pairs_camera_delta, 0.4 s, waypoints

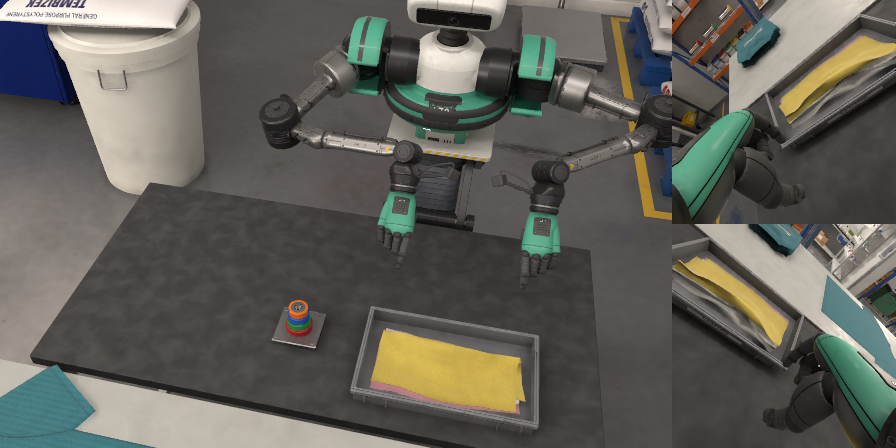R 148 63 1517, -1 77 64, -21 62 -75, 40, tips 15 9 125, 15 84 126, 7 44 74, -10 41 66, -21 39 60. L 407 104 1468, -2 77 64, 22 -62 75, 40, tips 15 -9 125, 15 -84 126, 7 -44 74, -10 -40 66, -21 -39 60. Base. Camera 1193, 1 -74 -67

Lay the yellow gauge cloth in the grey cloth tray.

R: position x=+1 y=-13 z=+7 rotation rx=+2.1 ry=+0.1 rz=-0.1 grip=+1 thumb thumb_x=+0 thumb_y=+0 thumb_z=+0 index index_x=+0 index_y=+0 index_z=+0 middle middle_x=+0 middle_y=+0 middle_z=+0 ring ring_x=+0 ring_y=+0 ring_z=+0 little little_x=-1 little_y=+0 little_z=+0 | L: position x=+5 y=-12 z=+7 rotation rx=+1.8 ry=+0.5 rz=-0.2 grip=+1 thumb thumb_x=+0 thumb_y=+0 thumb_z=+0 index index_x=+0 index_y=+0 index_z=+0 middle middle_x=+0 middle_y=+0 middle_z=+0 ring ring_x=+0 ring_y=+0 ring_z=+0 little little_x=+0 little_y=+0 little_z=+0 | base forward=+0 left=+0 turn_left=+0.0
